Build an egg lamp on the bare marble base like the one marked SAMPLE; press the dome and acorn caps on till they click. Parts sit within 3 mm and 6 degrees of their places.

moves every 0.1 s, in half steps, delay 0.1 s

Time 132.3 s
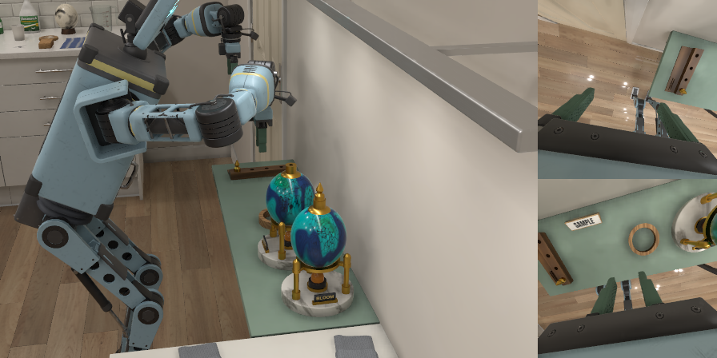C524 R489671696499600499518500402038e472624624 L463654819500600500518500402110e403620862

R469540595
R469542595e532510584
R469542593e526506583
R469542593
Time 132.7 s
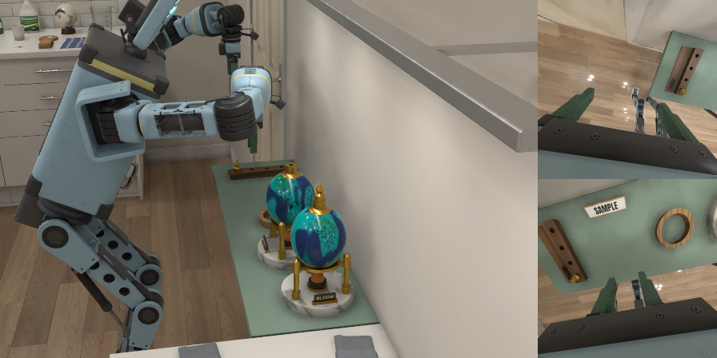C524 R482679717499600499518500402038e479626642 L464654819500600500518500402110e403620862

R469540595
R469542593
R469544593
R469546591
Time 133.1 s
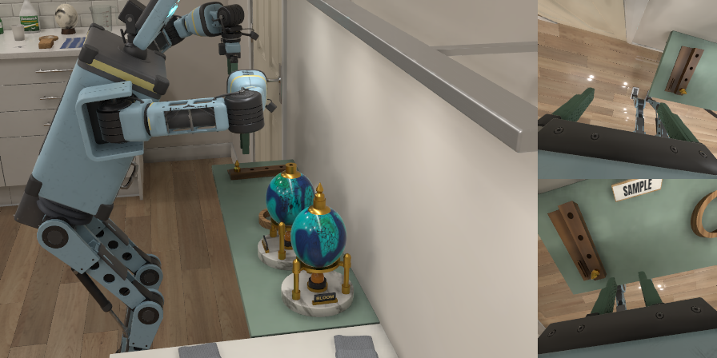C524 R475689737499600499518500402038e482631663 L464654819500600500518500402110e403620862

R471550588502500498500e493524588
R477548566
R486538543
R494524520
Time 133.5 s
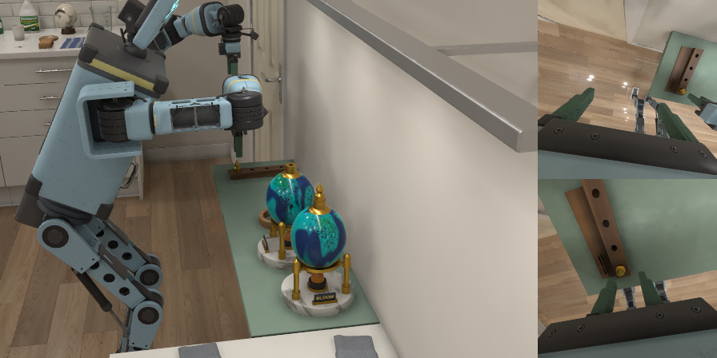C524 R469699753499600500518500402038e480637678 L463654819500600500518500402110e403619862

R499506506
R500500500
hold
R500502500
R500512500
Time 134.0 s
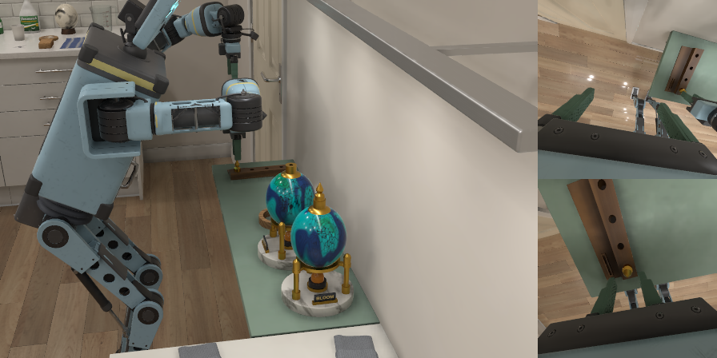C524 R469701755499600500518500402038e480637679 L463654819500600500518500402110e403619862

R500524500
R500540500
R500548500
R498544498
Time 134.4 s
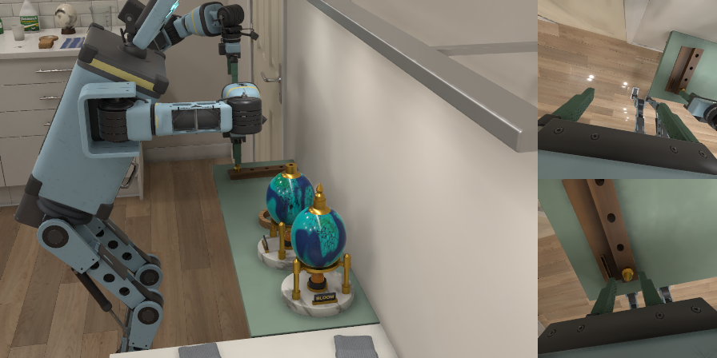C524 R469707755499600500518500402038e480642679 L463654819500600500518500402110e403619862

R500530500
R500516500
R500506500
hold
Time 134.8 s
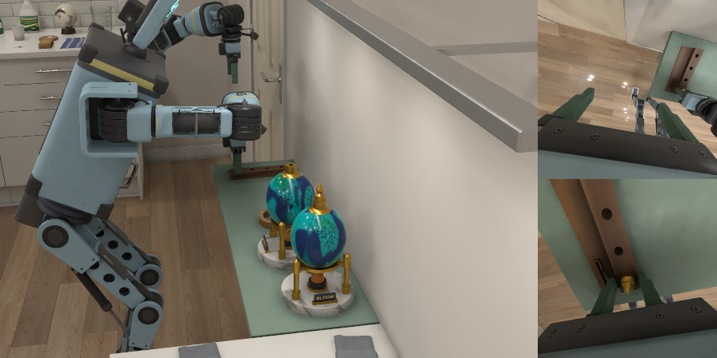C524 R469713755499600500518500402038e480645679 L463654819500600500518500402110e403619862

R500500500500500500461
hold
hold
hold
